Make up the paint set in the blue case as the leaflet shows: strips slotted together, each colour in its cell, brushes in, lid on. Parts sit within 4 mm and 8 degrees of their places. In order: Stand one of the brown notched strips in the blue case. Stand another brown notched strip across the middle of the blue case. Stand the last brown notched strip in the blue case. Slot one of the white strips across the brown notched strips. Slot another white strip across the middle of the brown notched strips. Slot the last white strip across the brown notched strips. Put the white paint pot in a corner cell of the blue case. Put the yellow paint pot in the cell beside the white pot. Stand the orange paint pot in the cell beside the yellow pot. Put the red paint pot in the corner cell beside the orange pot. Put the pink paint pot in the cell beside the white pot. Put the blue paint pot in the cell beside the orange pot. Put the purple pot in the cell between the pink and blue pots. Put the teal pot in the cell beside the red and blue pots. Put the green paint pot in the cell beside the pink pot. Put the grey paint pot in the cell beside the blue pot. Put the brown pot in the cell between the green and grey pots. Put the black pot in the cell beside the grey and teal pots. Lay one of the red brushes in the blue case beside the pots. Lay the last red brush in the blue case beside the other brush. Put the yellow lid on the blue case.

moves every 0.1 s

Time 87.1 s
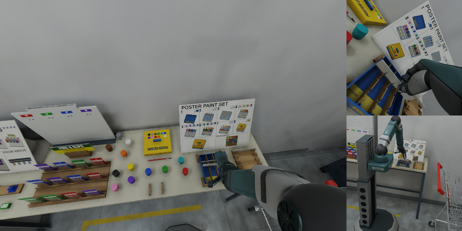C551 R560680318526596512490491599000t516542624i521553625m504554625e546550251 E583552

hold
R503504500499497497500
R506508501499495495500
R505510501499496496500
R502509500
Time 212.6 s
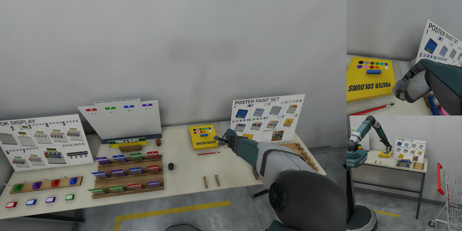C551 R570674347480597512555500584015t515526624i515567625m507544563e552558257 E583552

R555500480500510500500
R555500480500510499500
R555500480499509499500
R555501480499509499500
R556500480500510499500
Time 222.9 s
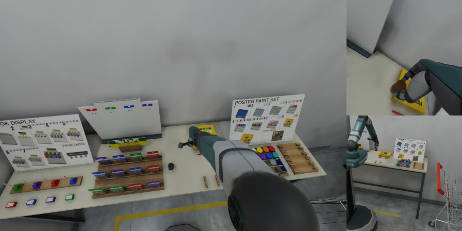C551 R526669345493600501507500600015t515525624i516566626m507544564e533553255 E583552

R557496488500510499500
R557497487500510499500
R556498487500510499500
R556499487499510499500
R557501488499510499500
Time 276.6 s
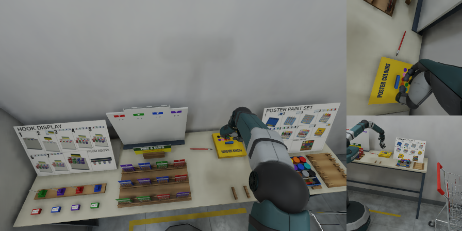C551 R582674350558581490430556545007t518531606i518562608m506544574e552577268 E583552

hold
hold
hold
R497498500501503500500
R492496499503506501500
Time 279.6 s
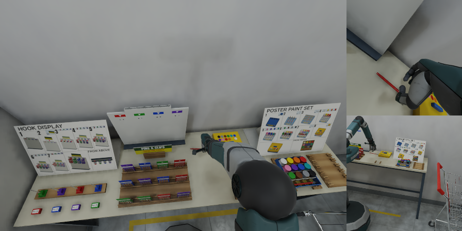C551 R544691348503600500505500600007t518531606i518562608m506544575e540568266 E583552

R501517500
R501522500500499499500
R500521499
R500518499
R500512500
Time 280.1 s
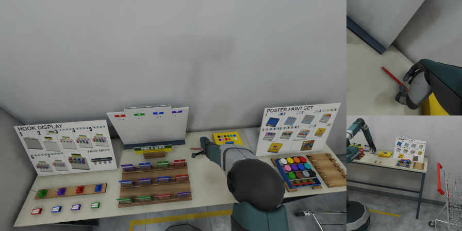C551 R544700348504600500504500600007t518531606i518562608m506544575e540575269 E583552

R500506500
R500502499
hold
Ri499501500
Rt500505500i500495500
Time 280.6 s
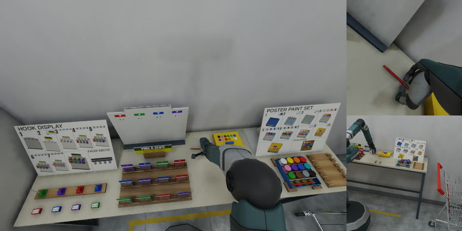C551 R544702348504600500504500600007t518531606i518562608m506544575e540576270 E583552

hold
hold
Ri500495500
Rt500501500i501495500
Rt500501500i501495500
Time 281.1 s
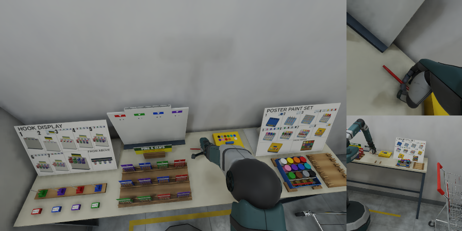C551 R544702348504600500504500600000t518536606i519555608m507544574e540576270 E583552

Rt500498500i500498500
Rt500500499i500499499m500500499
Rt500502499m500500497
Rt500503499i500498499
Rm500500497
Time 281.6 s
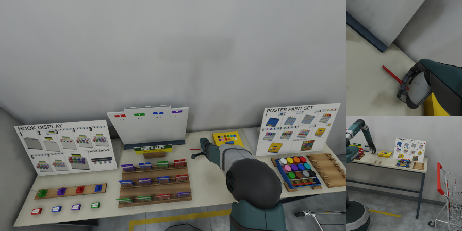C551 R544702348504600500504500600000t517536606i519554607m507544572e540576270 E583552

Rm500500497
Rm500500497
R500501500t501503499m500500497
Rm500500497
hold
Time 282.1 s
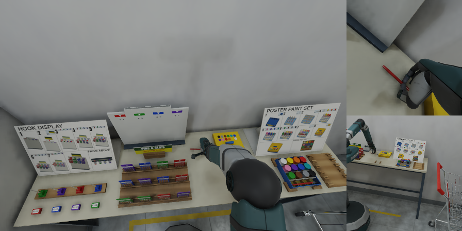C551 R544702348504600500504500600000t518536606i519554607m507544567e540576270 E583552

hold
R500491500
R500481499
R499467498
R496460493501500500500
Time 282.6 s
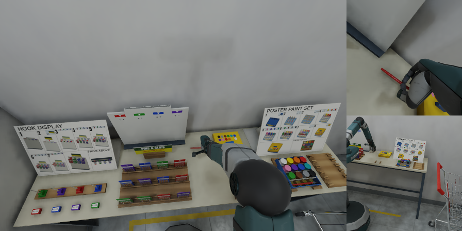C551 R544692347504600500504499600000t518537606i519554608m507544566e540570267 E583552

R490457484502499500500
R484460475504498500500
R479466467505497500500
R477473462505497501500
R477478462505497501500
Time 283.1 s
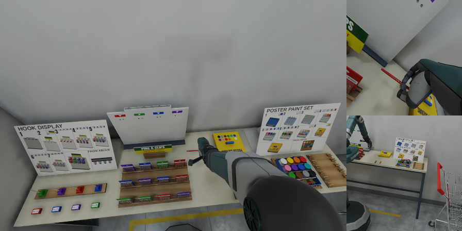C551 R535675333503600509500491600000t518537606i519554608m507544566e536551254 E583552

R479481466505497501500
R483485474504498501500
R488490482502498501500
R493495491
Rt500502499i501497499
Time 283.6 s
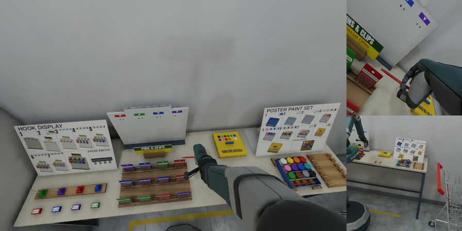C551 R528669323501599514497486599000t518537606i519554608m507544566e533543245 E583552

hold
hold
hold
B501500500
B506500498
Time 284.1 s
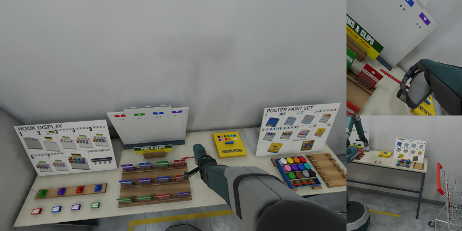C551 R528669323501599514497486599000t518537606i520553608m507544566e533543245 E583552

B516500494
B529500490
B541499486
B550499482
B558499480
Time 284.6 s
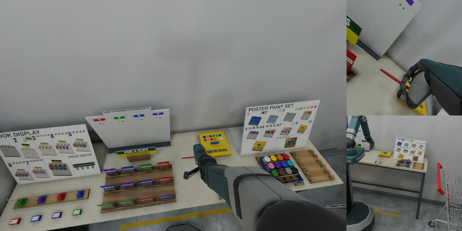C551 R528669323501599514497486599000t518537606i520553608m507544566e530543245 E583552

B564499479
B567499477
B568499476
R500500499 B568499477
B565499477
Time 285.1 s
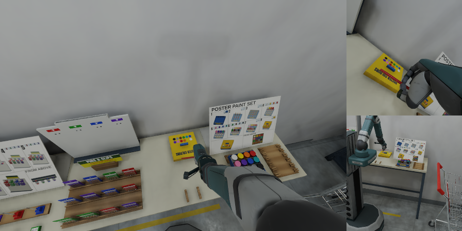C551 R528669323501599514497486599000t518537606i520553608m507544566e529543245 E583552

B559499479
B550499482
R498499500501500500500 B540499486
B530499491
B518500495
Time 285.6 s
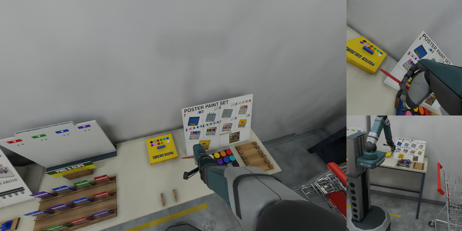C551 R528669323501599514497486599000t518537606i520553608m507544566e531543245 E583552

B508500500
B509500503
B519500506
B532500509
B543500512
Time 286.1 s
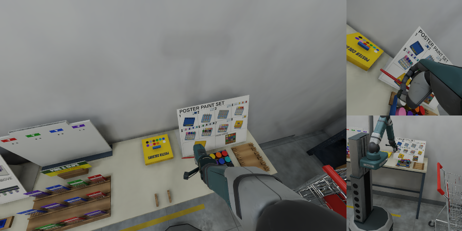C551 R528669323501599514497486599000t518536606i520553608m507544566e531543245 E583552

B553501516
B560501519
B565501519
B568501519
B570501520
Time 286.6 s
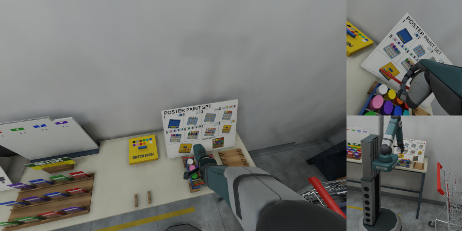C551 R528669323501599514497486599000t518536606i520553608m507544566e530543245 E583552

R499500500 B568501520
B564501519
B558501517
B549501514
R500500499 B539500511
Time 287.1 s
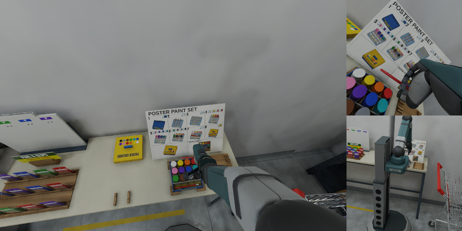C551 R528669323501599514497486599000t518536606i520553608m507544566e530543245 E583552

B528500507
B517500505
hold
hold
hold
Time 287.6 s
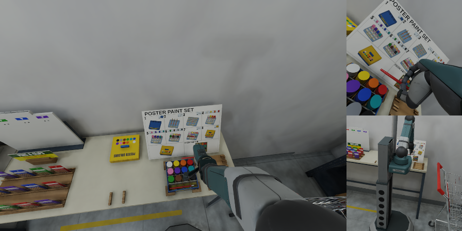C551 R528669323501599514497486599000t518536606i520553608m507544566e533543245 E583552

hold
hold
hold
hold
R497499494501499500500
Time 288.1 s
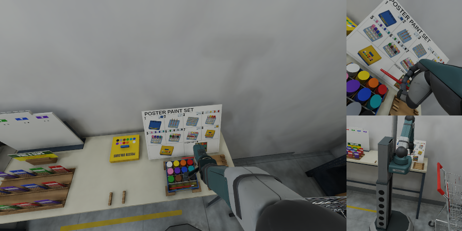C551 R528669323501599515497485599000t518536606i520553608m507544566e533543245 E583552

R493500487502499501500
R487507477503498501500
R483515471504497502500
R481521467505497502500
R480523465505497503500
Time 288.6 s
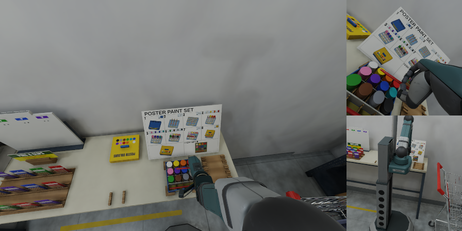C551 R521675310498598522493478597000t518536606i520553608m507544566e530544246 E583552

R481522467505497503500
R482520471504497503500
R486516478503497502500
R490511484502498501500
R495506491501499501500
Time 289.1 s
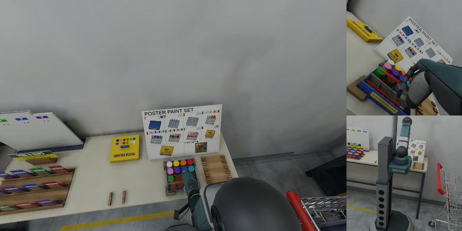C551 R514683298493596527489472595000t518536606i520553608m507544566e525552254 E583552

hold
R499500500
hold
hold
hold
R495496499500499501500
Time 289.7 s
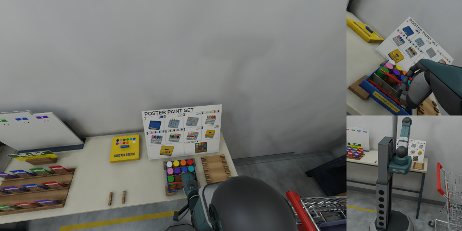C551 R513683298493596527489472596000t518536606i520553608m507544566e524553254 E583552

R489493499500499503500
R479495497500498505500
R472499496500497506500
R469502496499497506500
R470503497499497506500
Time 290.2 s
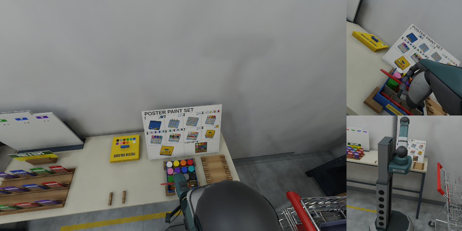C551 R501682296483595526488472595000t518536606i520553608m507544566e519552253 E583552

R476503497499498505500
R482502497499498504500
R490501498
hold
hold
hold
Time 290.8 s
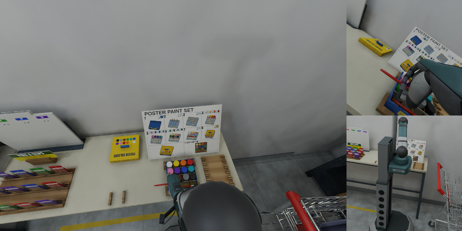C551 R494683296479595525487472595000t518536606i520553608m507544566e514553253 E583552

B505500500
B517500500
B532500501
B541500501
B539500501
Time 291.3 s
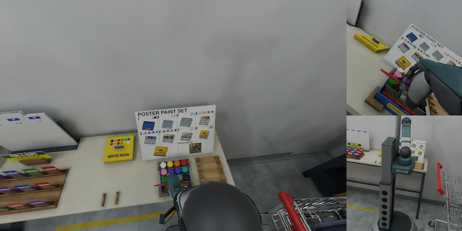C551 R494683296479595525487472595000t518536606i520553608m507544566e514553253 E583552

B527500501
hold
hold
hold
hold
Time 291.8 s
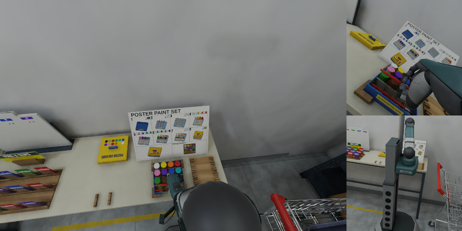C551 R495683296479595525487472595000t518536606i520553608m507544566e515553253 E583552

hold
R500500500
hold
hold
hold
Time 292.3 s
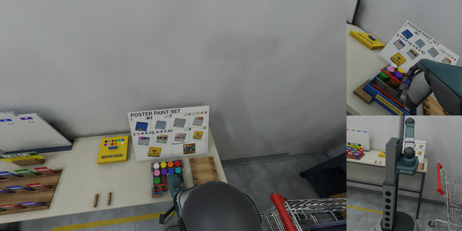C551 R494683296479595525487472595000t518536606i520553608m507544566e514553253 E583552

R500508500
R500516500
R500519500
R500516500
R500512499
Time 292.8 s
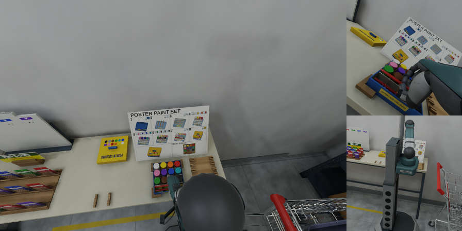C551 R494690296479595524487472595000t518536606i520553608m507544566e512560258 E583552

R500509499501500500500
R500505500
hold
hold
hold
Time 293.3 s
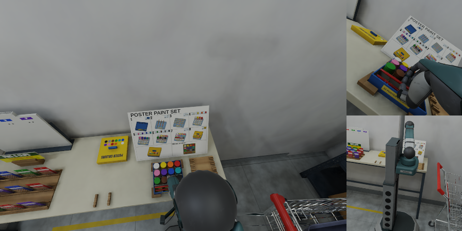C551 R494692296479594525487472595000t518536606i520553608m507544566e512563260 E583552

Rt500501500i500498499
Rt500501500i500499500
Rt500498500i500502500
Rt500495500i500505500
Rt500493500i499509500m500500502
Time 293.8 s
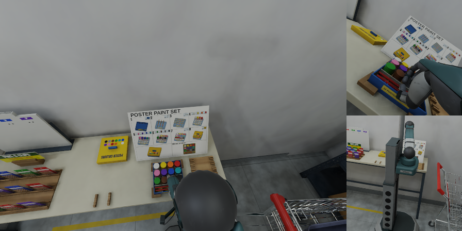C551 R494692296479594525487472595002t518533606i519556608m507544566e512563260 E583552

Rt500497500i499507500m500500505
Rt499500500m500500506
Ri499501500
Rm500500503
hold
R500497500
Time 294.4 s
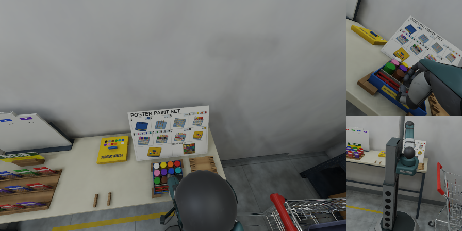C551 R494692296479594525487472595006t517532606i518562608m507544574e512563260 E583552

R500491500
R500484499
R500480499
R500480500
R500483500
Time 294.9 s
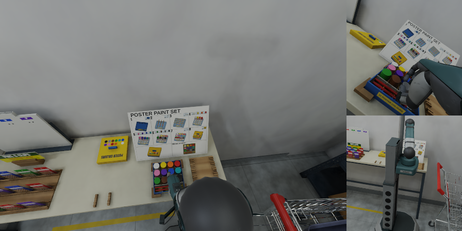C551 R494684296479594525487472595006t517532606i518562608m507544574e513555254 E583552

R500489500
hold
R500499500
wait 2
Rt501499501i500501502m499500501
Rt501493509i499510511m499501512
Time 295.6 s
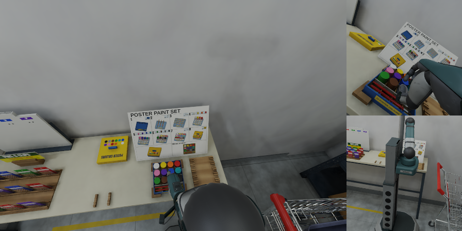C551 R494682296479594525487472595006t517532606i518562609m506544574e514552252 E583552

Rt501480517i498525517m498509532
Rt501465515i501536512m498538546
Rt499468508i504530504m498559536
Rt498477500i505516499m500551516
Rt497489499i503506499m501524502
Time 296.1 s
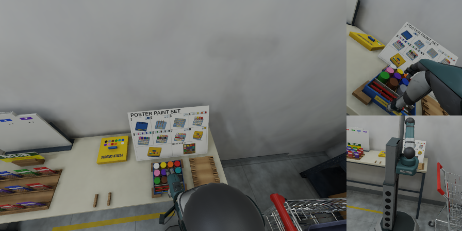C551 R494682296479594525487472595093t517493624i520604625m504597626e514552252 E583552

Rt498495499m500509500
Rm500504500
hold
R502497502500500499500t500513501i500489501m500489499
R507492507499501498500t500511501m500488500
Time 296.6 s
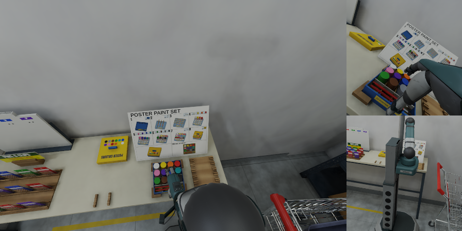C551 R495681296479594525487472595096t515492624i521602625m504603625e515552252 E583552

R515491516499502496500t500513500i500487500m500488500
R523493525499502493500t500512500i500489500m500488500
R529496532498502491500t500513500i500488500m500488500
R533498536498503491500t500514500i500488500m500488500
R536498538498503491500t500512500i500488500m500488500
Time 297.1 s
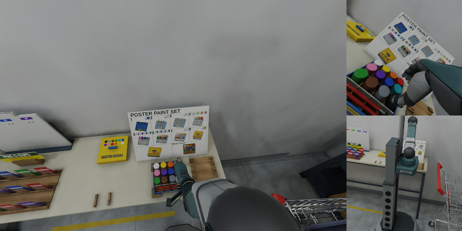C551 R507679309491597523487476596054t515513624i521581625m504582625e522549250 E583552

R537499539497503491500t500510500i500488500m500488500
R535499537497502492500t500509500i500489500m500488500
R533499533497502493500t500508500i500495500m500495500
R528499527498501494500t500503500i500496500m500496500
R521499520498501496500t500499500i500499500m500499500
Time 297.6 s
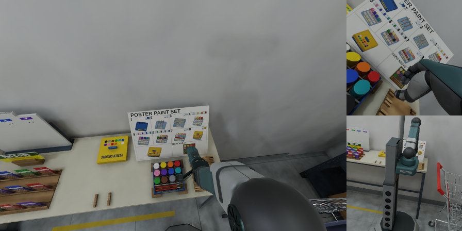C551 R523678326504598518488483598027t515526625i521568626m504568625e530551253 E583552

R513499512t500504499i500494499m500496499
R506499505t499500500i500499500m500499500
Rt500506499i500496499m500498499
R501500500t500500501i500502500m500501500
hold
